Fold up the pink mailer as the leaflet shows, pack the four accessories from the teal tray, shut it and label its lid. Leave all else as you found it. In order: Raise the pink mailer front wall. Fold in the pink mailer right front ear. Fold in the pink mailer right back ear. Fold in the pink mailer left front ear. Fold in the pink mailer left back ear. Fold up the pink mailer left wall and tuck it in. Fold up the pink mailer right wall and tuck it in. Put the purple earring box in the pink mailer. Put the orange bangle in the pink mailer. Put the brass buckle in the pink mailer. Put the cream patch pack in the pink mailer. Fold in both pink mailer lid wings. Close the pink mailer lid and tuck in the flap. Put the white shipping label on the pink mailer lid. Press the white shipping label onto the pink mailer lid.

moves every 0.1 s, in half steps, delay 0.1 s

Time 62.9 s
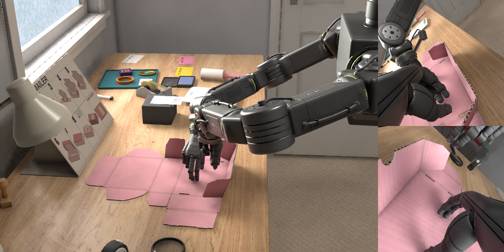C525 R505705607500600500466499406059t510501604i519571605m505573604r492534555l482533549e570648671 L516681578499600493497493400009t512472605i520450605m505450606r492467556l482467550e537613491

hold
hold
hold
Lt500502500i500496501m500501498
Lt500513502i499484503m499509490
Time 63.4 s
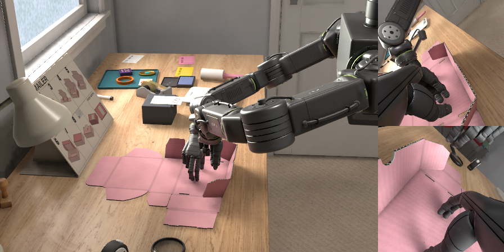C525 R505705607500600500466499406059t510501604i519571605m505573604r492534555l482533549e570648671 L516681577499600493497493400009t512472605i520450605m505450606r492467556l482467550e537612491

Lt500527501i497472501m499515474
Lt500533498i494468497m500511467
Lt500526497i494477496m501502471
Lt500515497m501499483
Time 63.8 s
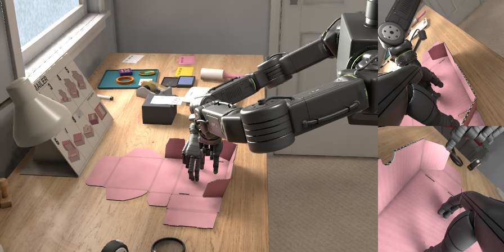C525 R505705607500600500466499406059t510501604i519571605m505573604r492534555l482533549e570648671 L516681577499600493497493400047t512501605i516418606m505465574r492467556l482467550e537612492

hold
hold
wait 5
Lt500493502i499502501
Lt500491499i499505501
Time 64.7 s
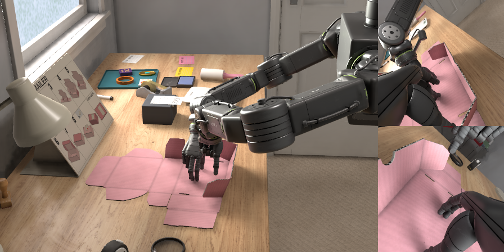C525 R505705607500600500466499406059t510501604i519571605m505573604r492534555l482533549e570648671 L516681577499600493497493400060t512510603i513412604m505464563r492467556l482467550e537612492

hold
Lt500495497i500506498
Lt500495494i500505496
Li500505494
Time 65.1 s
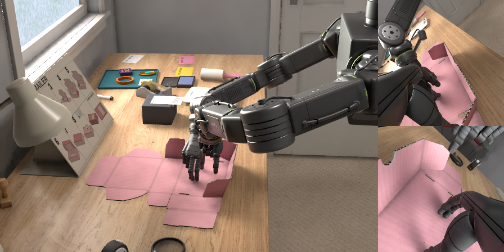C525 R505705607500600500466499406059t510501604i519571605m505573604r492534555l482533549e570648671 L516681577499600493497493400048t512501603i512418605m505464563r492467556l482467550e537612492

Lt500496494i500503494
Lt500495493i500504494
Lt500495494i500504494
Lt500495496i500504494
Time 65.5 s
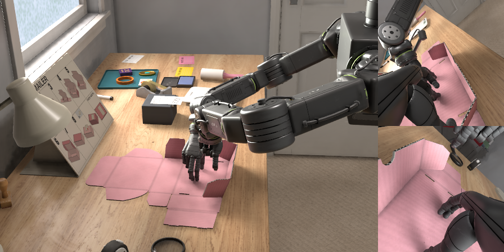C525 R505705607500600500466499406059t510501604i519571605m505573604r492534555l482533549e570648671 L516681577499600493497493400037t513494595i513426598m505464563r492467556l482467550e537612492

Lt500495498i500504496
Lt501496499i501505498
Lt501496499i501505499
Lt501495500i501505500
